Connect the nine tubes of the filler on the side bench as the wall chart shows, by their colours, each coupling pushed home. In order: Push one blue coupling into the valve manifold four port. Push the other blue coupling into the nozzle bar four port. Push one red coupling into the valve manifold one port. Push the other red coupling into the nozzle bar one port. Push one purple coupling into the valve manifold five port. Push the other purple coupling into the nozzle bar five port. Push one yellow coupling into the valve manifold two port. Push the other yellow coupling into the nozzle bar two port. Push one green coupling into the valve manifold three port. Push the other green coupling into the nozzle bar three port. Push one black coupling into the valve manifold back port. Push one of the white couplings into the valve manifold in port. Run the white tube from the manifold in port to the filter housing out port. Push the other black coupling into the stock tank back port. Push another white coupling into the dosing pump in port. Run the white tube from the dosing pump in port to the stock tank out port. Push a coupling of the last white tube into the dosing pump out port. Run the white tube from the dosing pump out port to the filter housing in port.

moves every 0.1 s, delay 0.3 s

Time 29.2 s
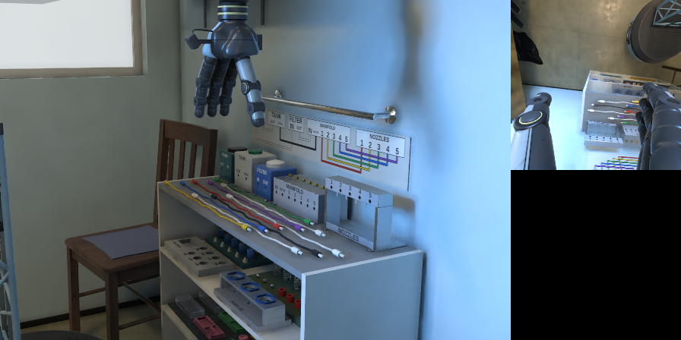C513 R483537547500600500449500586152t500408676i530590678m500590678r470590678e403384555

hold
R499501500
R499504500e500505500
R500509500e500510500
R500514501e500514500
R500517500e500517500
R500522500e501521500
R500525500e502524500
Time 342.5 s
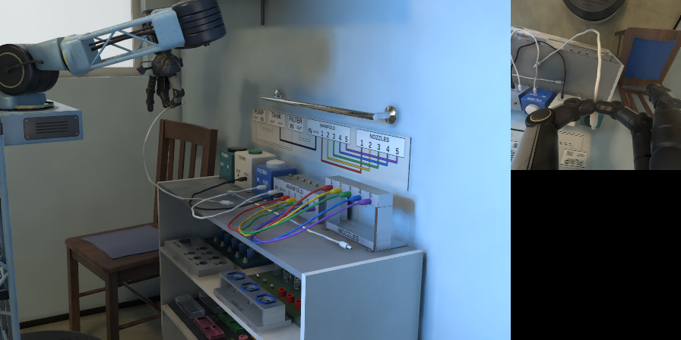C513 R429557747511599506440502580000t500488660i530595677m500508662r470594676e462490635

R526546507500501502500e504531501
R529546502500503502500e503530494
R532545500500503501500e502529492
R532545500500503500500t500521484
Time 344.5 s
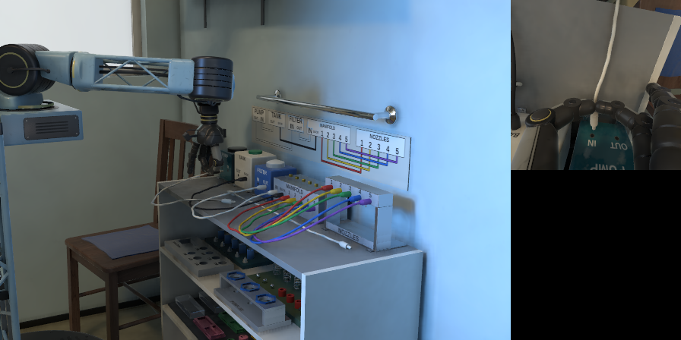C513 R459615761500600500447500585000t500488660i530595677m500507662r470594676e467526648

hold
hold
hold
hold
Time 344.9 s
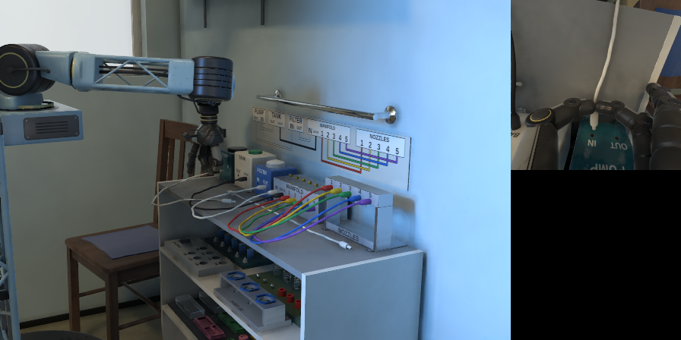C513 R459615761500600500447500585000t500488660i530595677m500507662r470594676e467526648

hold
hold
hold
hold
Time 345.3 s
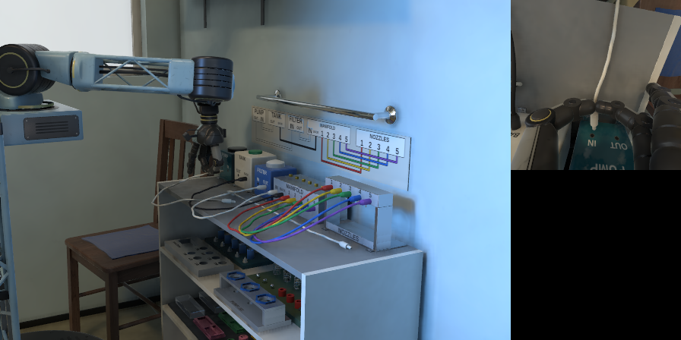C513 R459615761500600500447500585000t500488660i530595677m500507662r470594676e467526648

hold
hold
hold
hold
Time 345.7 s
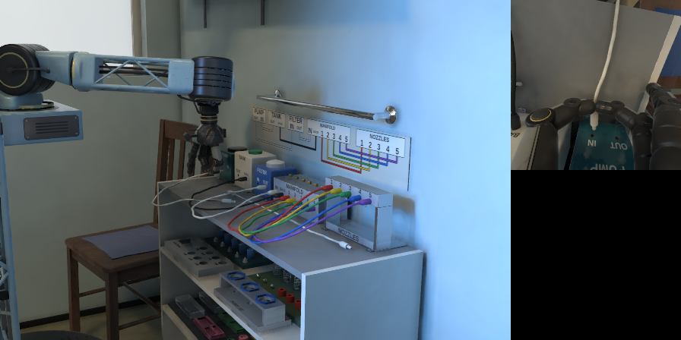C513 R459615761500600500447500585000t500488660i530595677m500507662r470594676e467526648

hold
hold
R502499501
R503499501
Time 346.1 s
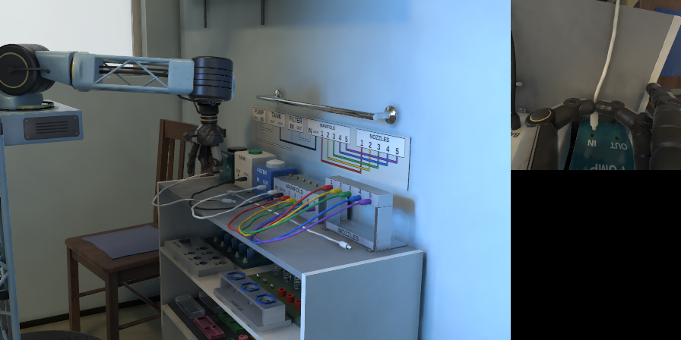C513 R459615761500600500447500585000t500488660i530595677m500507662r470594676e467526648

R504500502
R505500502
R504500502
R504499501
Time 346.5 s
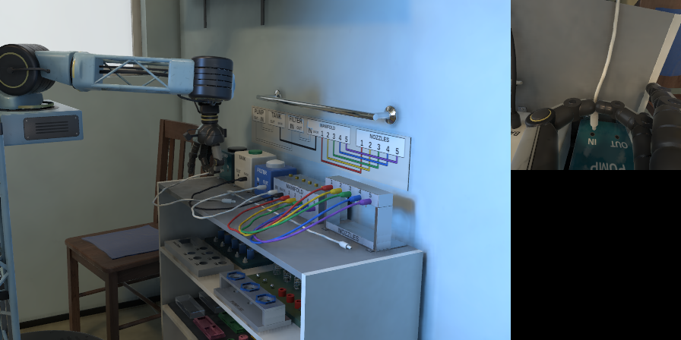C513 R459615761500600500447500585000t500488660i530595677m500507662r470594676e467526648

R504499501
R504500502
R503501502
R502501501
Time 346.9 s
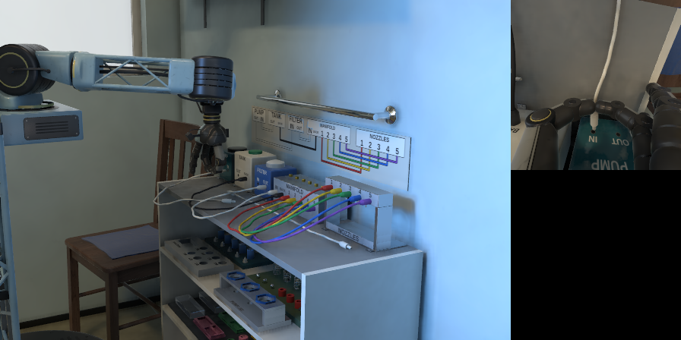C513 R461615762500600500447500585000t500488660i530595677m500507662r470594676e467526649

R502501501
R502502501
R501502501
R501502501
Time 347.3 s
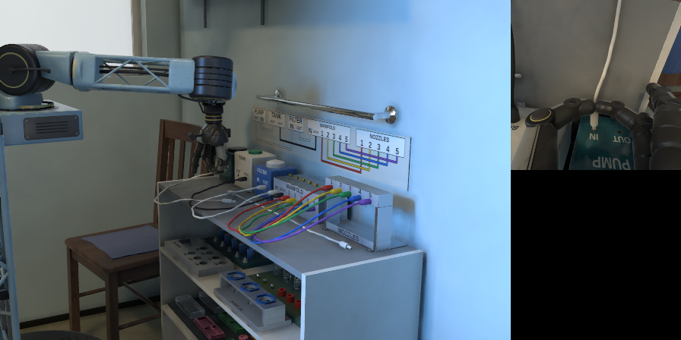C513 R463615763500600500447500585000t500488660i530595677m500507662r470594676e467526649

R502502502
R503501502
R502499503
R501497504
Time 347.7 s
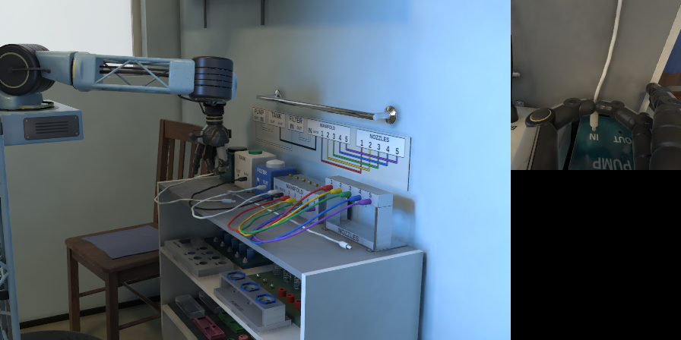C513 R463616763500600500447500585000t500488660i530595677m500507662r470594676e467527650

R502497504
R504497503
R505498502t500520485m500471477
R506498502t500518487i500501499m500473480r500502500
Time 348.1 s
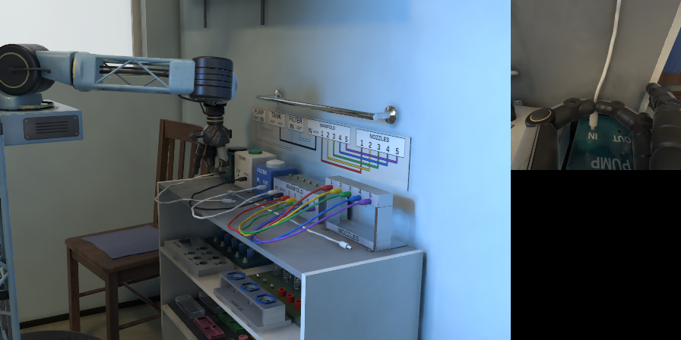C513 R464616764500600500447500585000t500488660i530595677m500507662r470594676e467527651

R506498503t500516489i500503498m500476483r500504499
R507498503t500514491i500506497m500479486r500505498
R508499503t500512492i500507496m500482488r500506497
R508499503t500510494i500508496m500485491r500508496
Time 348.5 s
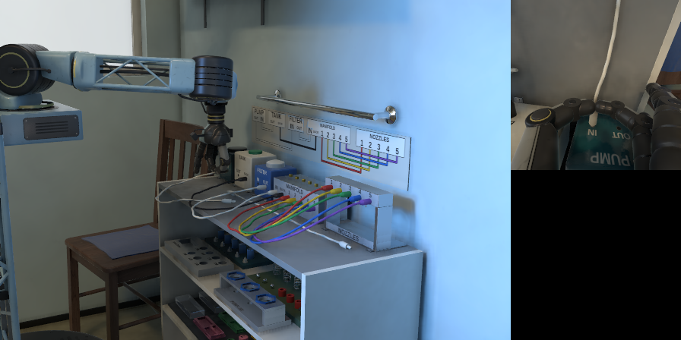C513 R465615765500600500447500585000t500488660i530595677m500508662r470595676e467526652

R509499504t500508495i500509495m500489494r500509495
R508499504t500506496i500510495m500491495r500509494e500503502
R509499503i500509494r500509494
R510499503i500506495r500507495
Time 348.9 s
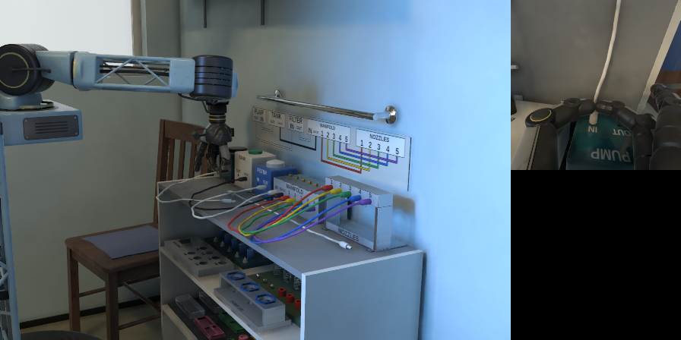C513 R466615766500600500447500585000t500487660i530602672m500508662r470603673e467526652

R510499503i500504496r500505496
hold
Rt500507495i500502499m500489493r500501499
R501500500i500500501m500488493
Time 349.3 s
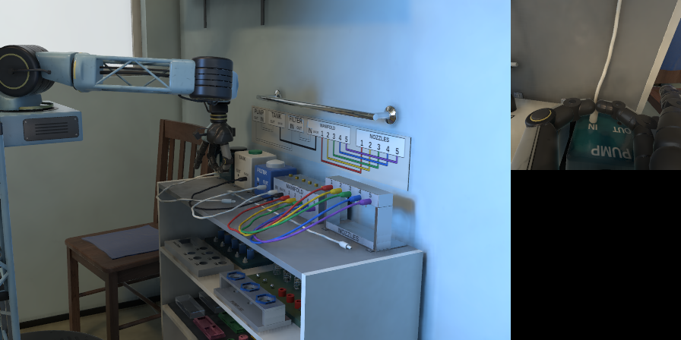C513 R467615766500600500446500584000t500487660i530613666m500509663r470613666e467527653

hold
Rt500508494i500498502m500487492r500499501
Rt500509494i500498502m500486492r500498502
Rm500485491
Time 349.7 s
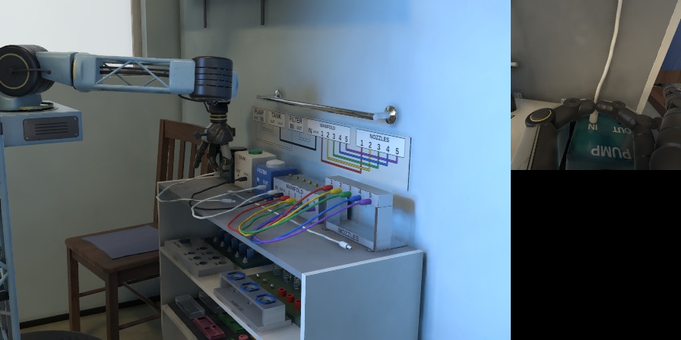C513 R466615766500600500447500585000t500487660i530616664m500509662r470615664e467526652

Rt500510494i500500499r500498502
R502500499t500510493i500502498m500484490r500498502
R499500498t500511493m500483490r500497502
R498500498m500482489r500499500
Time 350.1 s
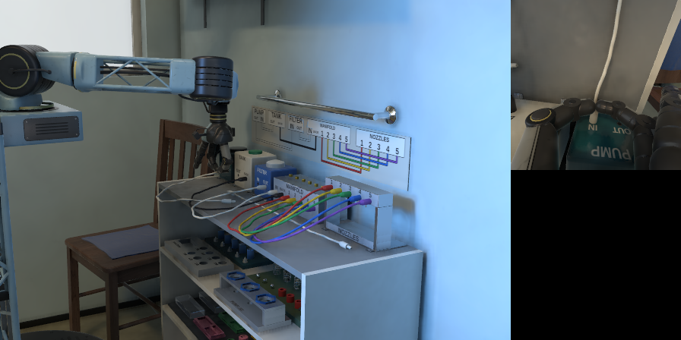C513 R466615766500600500447500585000t500488660i530615666m500509662r470614666e467526652

Ri500504497
Rt500512492m500481488r500498501
Rr500497502
Rt500513491i500503498m500480487
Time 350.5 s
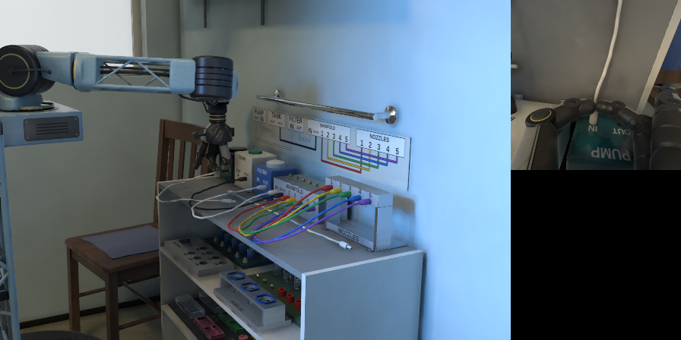C513 R466615766500600500447500585000t500488660i530612668m500509662r470611668e467526652

Rt500511492i500504497m500482488r500499500
Rt500504495i500505496m500493493r500507495
Rt500495497i500505495m500504497r500513491
Rt500493498i500505496m500509498r500515489
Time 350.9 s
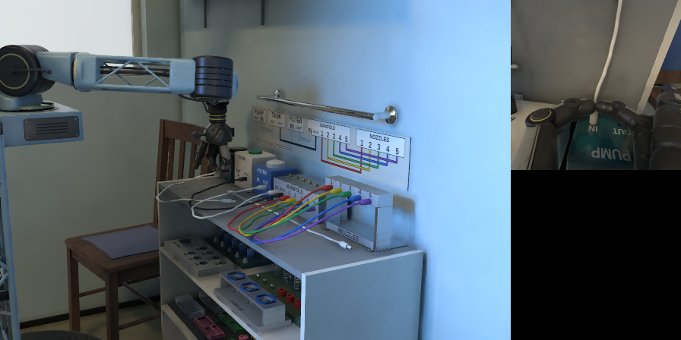C513 R466615765500600500447500585000t500488660i530613667m500509662r470609669e467526652

Rt500492500i500506495m500509500
Rt500495501
Ri500505496m500502500r500501499
Ri500505496
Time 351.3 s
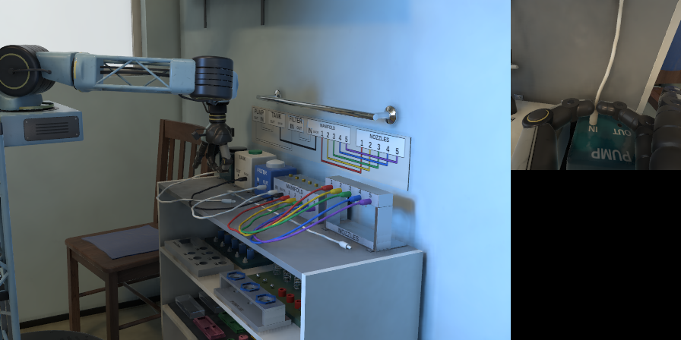C513 R466615765500600500447500585004t500485657i530616664m500512659r470621660e467526652

R499493499
R497480498
R490471492500501500500
R479470482t500501500i500502498
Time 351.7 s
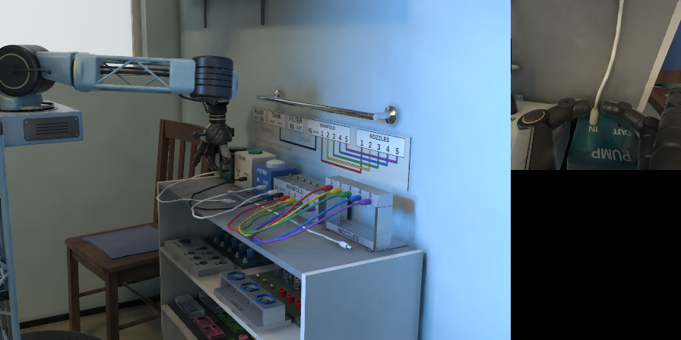C513 R466615765500600500447500585015t500480658i530623659m500518660r470624657e467526652

R473476470500503501500e498487472
R472486457500505501500e496494461
R476494449499506501500i500503497e494496453
R481497446499507501500e491496450
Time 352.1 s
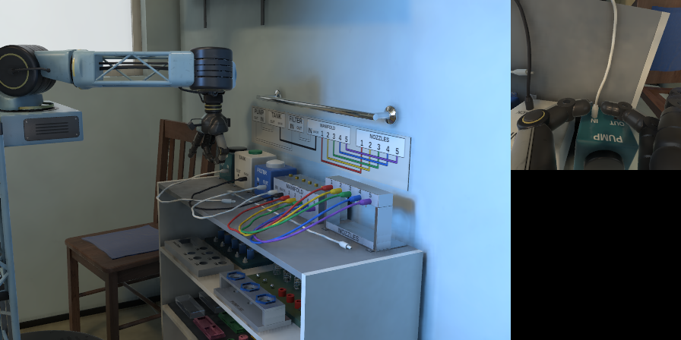C513 R461604762500600500448500585015t500480658i530623659m500518660r470625657e467519647

R489500445500508501500e488498446
R501501444500509501500e484499442
R511504445500510501500e481501442
R517512447500511502500e479507445
